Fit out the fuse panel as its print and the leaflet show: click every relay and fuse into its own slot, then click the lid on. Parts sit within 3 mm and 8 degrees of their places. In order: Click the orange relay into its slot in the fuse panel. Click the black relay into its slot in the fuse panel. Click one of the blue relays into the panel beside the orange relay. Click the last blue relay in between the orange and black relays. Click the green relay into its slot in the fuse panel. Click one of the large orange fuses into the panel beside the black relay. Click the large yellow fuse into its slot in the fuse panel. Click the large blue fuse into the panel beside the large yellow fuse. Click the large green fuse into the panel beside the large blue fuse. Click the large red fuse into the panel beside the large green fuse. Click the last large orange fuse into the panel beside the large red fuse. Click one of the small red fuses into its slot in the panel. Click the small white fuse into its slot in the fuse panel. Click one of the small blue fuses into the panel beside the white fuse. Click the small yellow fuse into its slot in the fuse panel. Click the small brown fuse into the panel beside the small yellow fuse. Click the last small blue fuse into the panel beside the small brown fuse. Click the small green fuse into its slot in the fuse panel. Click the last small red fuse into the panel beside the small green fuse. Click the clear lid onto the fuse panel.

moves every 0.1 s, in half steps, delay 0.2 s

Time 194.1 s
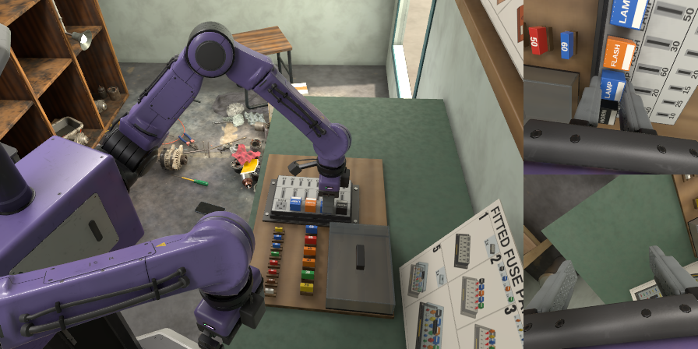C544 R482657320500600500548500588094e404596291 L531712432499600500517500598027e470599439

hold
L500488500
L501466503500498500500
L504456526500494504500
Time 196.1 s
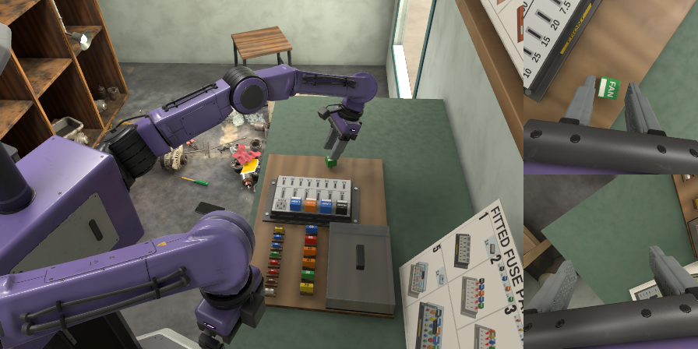C544 R482657320500600500548500588094e404596291 L538711484467594491475500597040e482635456

hold
L503518499502504501500
L503534497502510501500
L502542496
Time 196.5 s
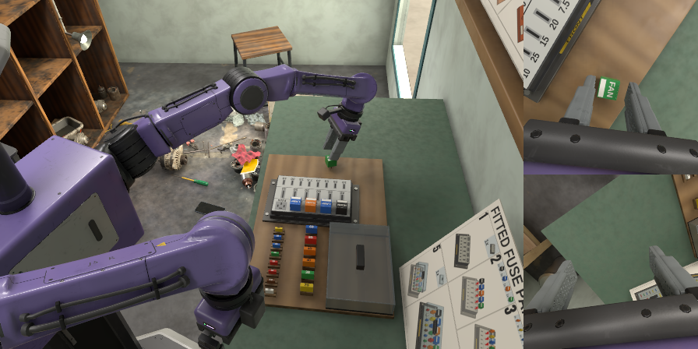C544 R482657320500600500548500588094e404596291 L538712484467594491475500597040e482635456

L501538498
L500524500
L500512500
hold
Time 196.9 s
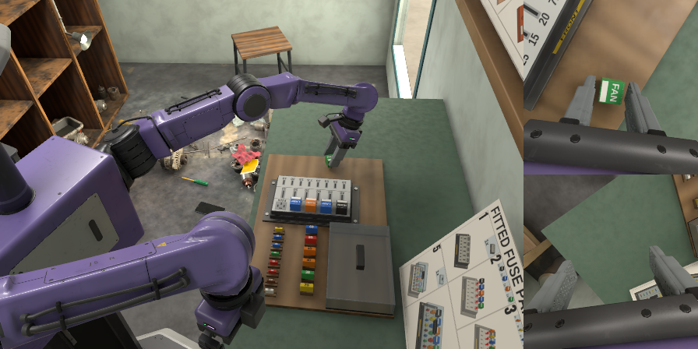C544 R482657320500600500548500588094e404596291 L538718483466594493479500598040e484639455

hold
hold
hold
L500500500500500500460
hold
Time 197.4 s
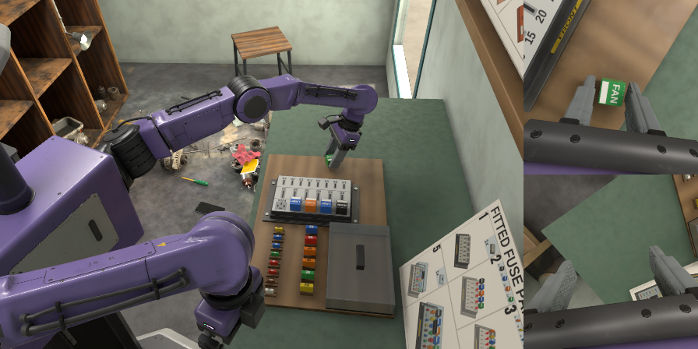C544 R482657320500600500548500588094e404596291 L538719483466594493479500598040e484640455

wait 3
L500498500
L500494500
L500480500498494499500
L499464497498484499500
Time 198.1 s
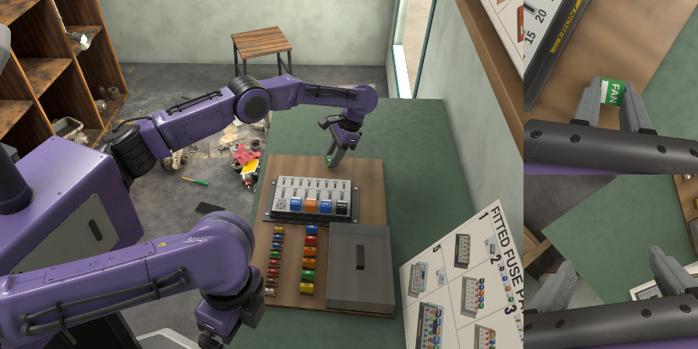C544 R482657320500600500548500588094e404596291 L538719483466594493479500598027e484640455

L497454497500472500500
L493452495500460500500
L491454492500454500500
L488458488500450500500
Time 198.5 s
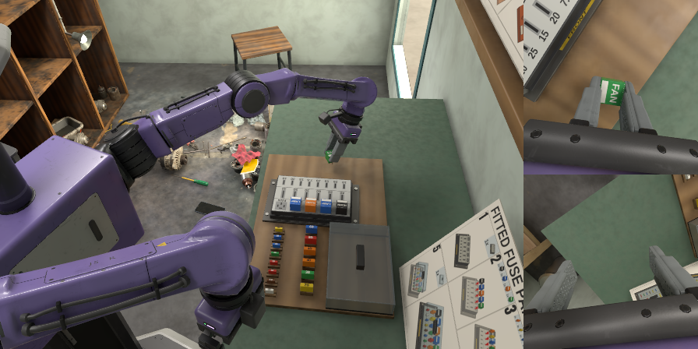C544 R482657320500600500548500588094e404596291 L538713483468594489469500595027e483637456

L486462483500450500500
L481464479499450502500
L479466474499450502500
L475470472500452500500
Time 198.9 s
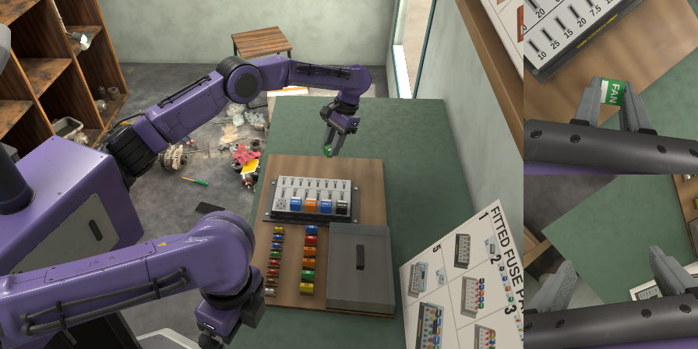C544 R482657320500600500548500588094e404596291 L537707481472594481444500583027e480629459

L474474469500452500500
L472478469500450500500
L473482467499450502500
L472484469499450502500
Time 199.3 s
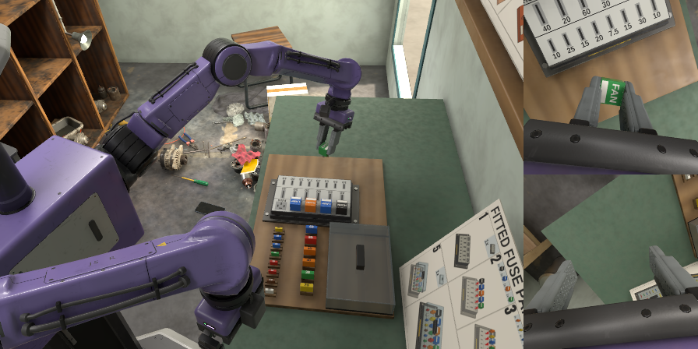C544 R482657320500600500548500588094e404596291 L533702477478594475425500566027e474618460

L473488467500450500500
L471488466500452500500
L469490465500452500500e475446466
L469492465500452500500e480450455
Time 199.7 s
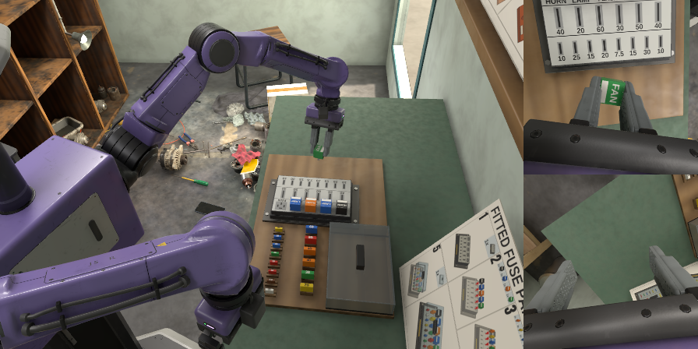C544 R482657320500600500548500588094e404596291 L528699471487594469407500538027e469608458

L471494466500450500500e487452443
L471496466500450500500e485458444
L471496466500450500500e482460451
L469498465500450500500e481464448
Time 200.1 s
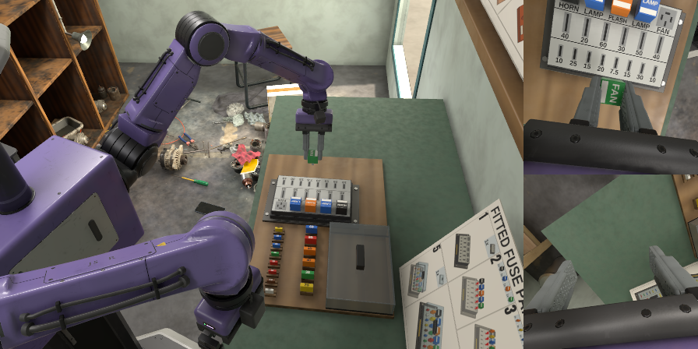C544 R482657320500600500548500588094e404596291 L523698465497594466400500510027e465600451

L469498465498450499500e482466445
L469500465500450500500
L471500466499452502500
L472500464499452502500e479474448
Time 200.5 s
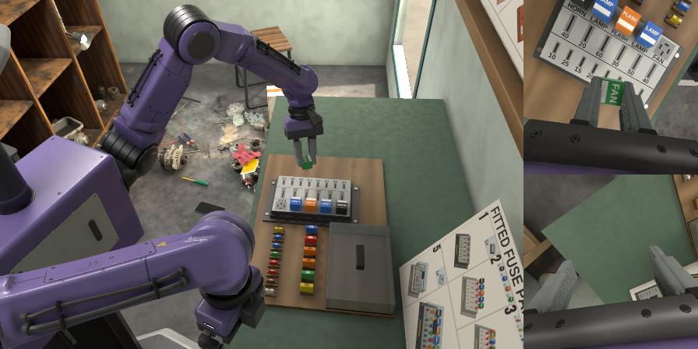C544 R482657320500600500548500588094e404596291 L519698459506594466401500484027e462593442

L472500464500452500500e481476438
L469500465500450500500e478478439
L469500465500450500500e473478447
L469502465500450500500e470480453
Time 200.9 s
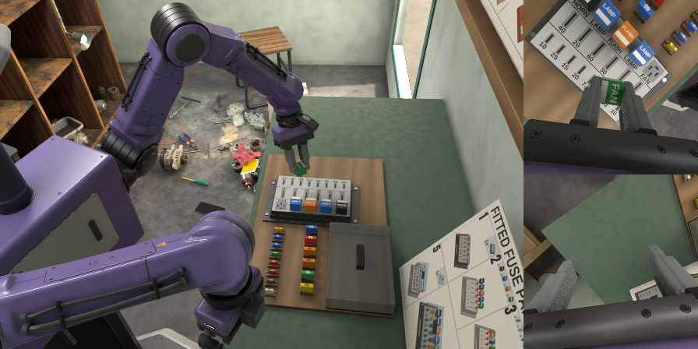C544 R482657320500600500548500588094e404596291 L513698453516594470412500453027e458588433

L471504466500452500500e478486440
L471506466500452500500e480490435
L471508466500452500500e478492440
L471512466500450500500e475492452
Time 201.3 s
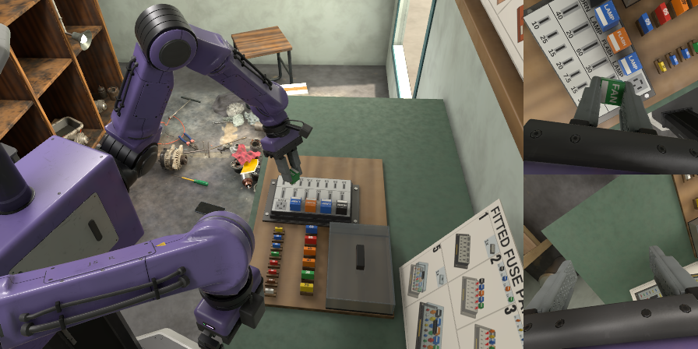C544 R482657320500600500548500588094e404596291 L508699447524594476429500429027e454585423

L473516467500450500500e475492461
L474520469500450500500e479494467
L478526475500452500500e488498477
L483532480500452500500e497502488
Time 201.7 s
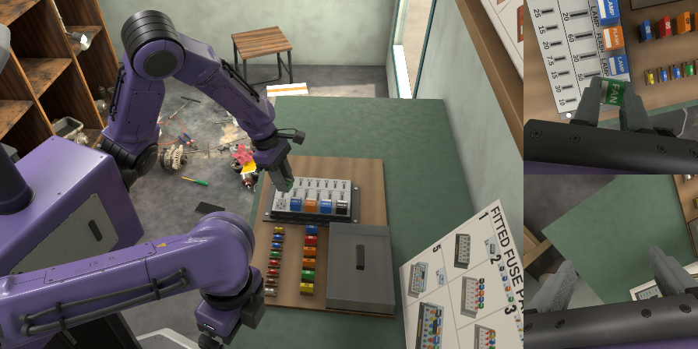C544 R482657320500600500548500588094e404596291 L504701441530594484452500412027e450584414

L488538486500460500500e508504501
L492538492500470500500
L495528496500482500500
L498514499
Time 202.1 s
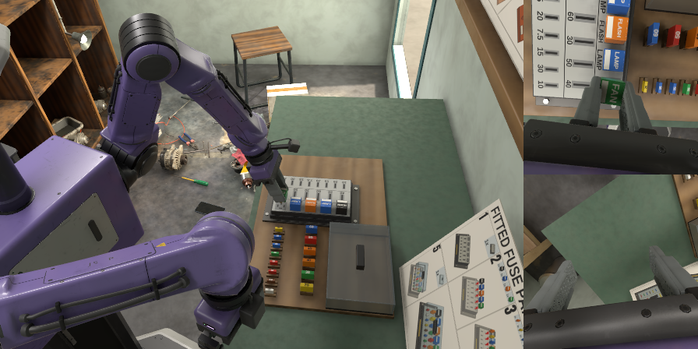C544 R482657320500600500548500588094e404596291 L501705438533594492475500403027e449584412

hold
hold
hold
L498502499
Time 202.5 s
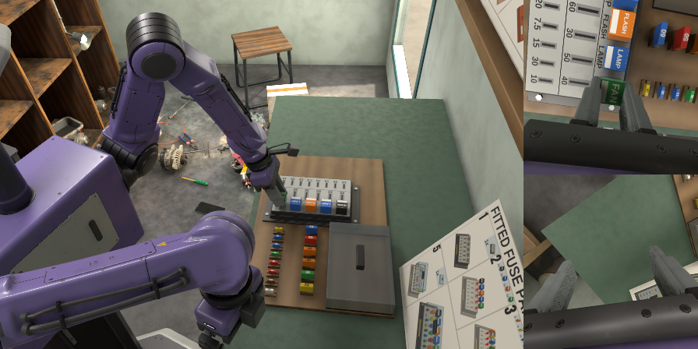C544 R482657320500600500548500588094e404596291 L501709438534594494483500402027e451584414

L498506499
L498508499
L500510500
L500512500
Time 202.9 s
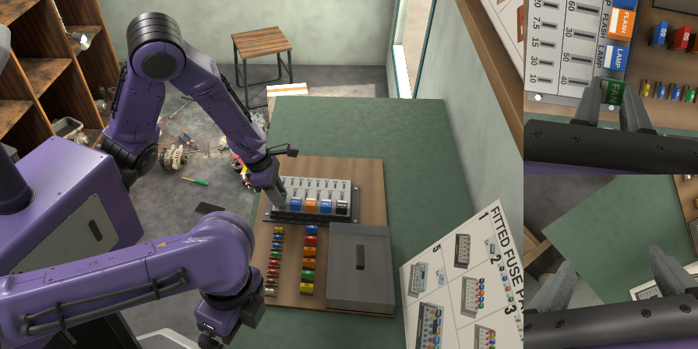C544 R482657320500600500548500588094e404596291 L501710438534594494483500402027e451584414

L500514500500498500500
hold
L500508500
hold
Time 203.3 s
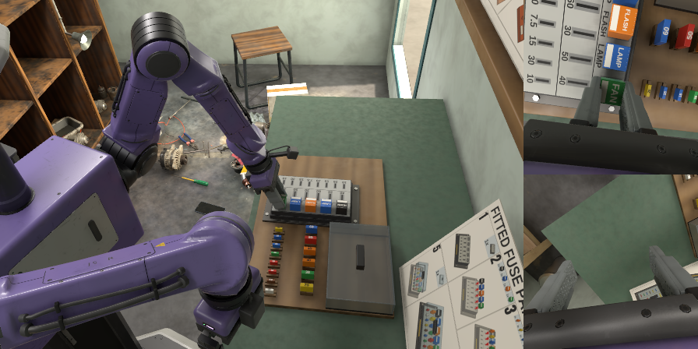C544 R482657320500600500548500588094e404596291 L500711438534594494483500401027e453585415

hold
L500510500
L500516500
L502522501
L503526499
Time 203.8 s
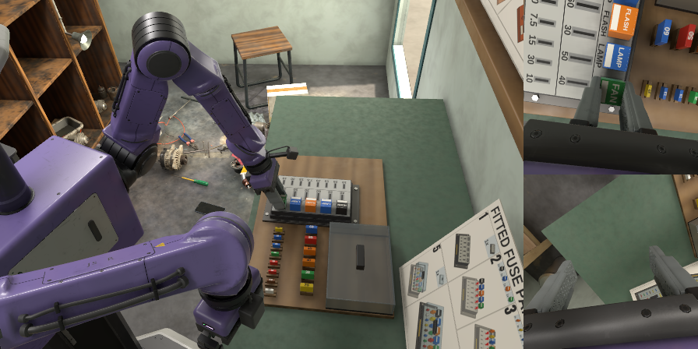C544 R482657320500600500548500588094e404596291 L500711438534594495483500401027e453585416

hold
L503518499
hold
hold
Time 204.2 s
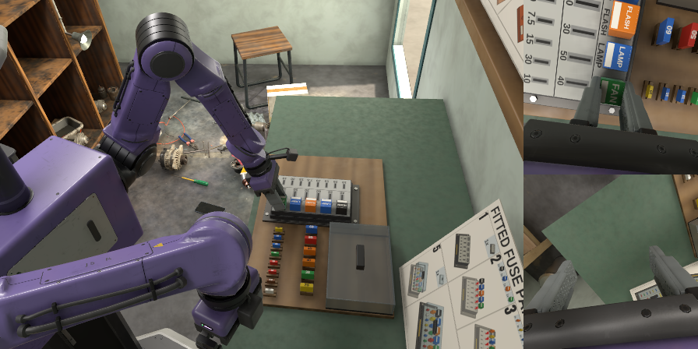C544 R482657320500600500548500588094e404596291 L500713438535594495483501401027e455586417

hold
L503506499
L500498500
L500496500
hold
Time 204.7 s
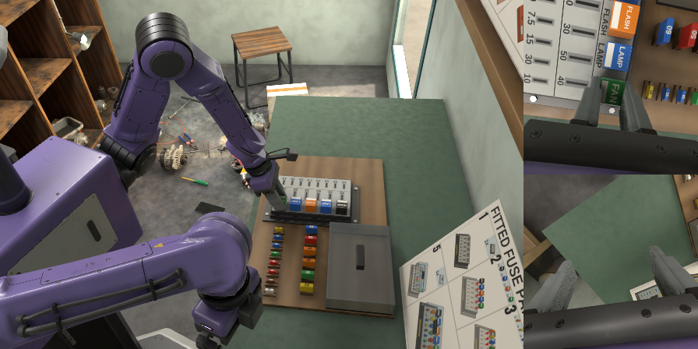C544 R482657320500600500548500588094e404596291 L500713438535594495483501401027e455586417

hold
hold
hold
L500496500500500500510
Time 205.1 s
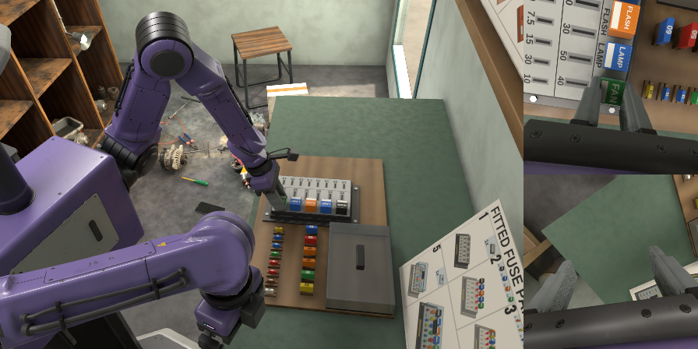C544 R482657320500600500548500588094e404596291 L500713438534594495483500401027e454586417

L500496500500500500507
hold
hold
L500496500
